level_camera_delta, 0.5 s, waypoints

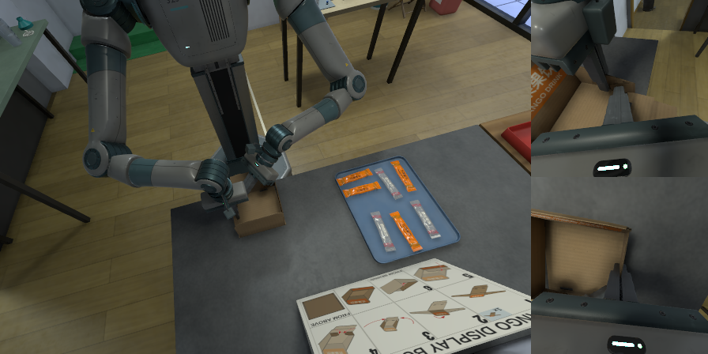R -185 749 313, 0 100 -1, -96 0 -26, 2. L -176 732 366, -62 62 -49, -62 0 78, 0. Base. Camera 763, -9 85 52, 99 11 0

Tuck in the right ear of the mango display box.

R500505501500500500499 L507500546500499499501 B500500500
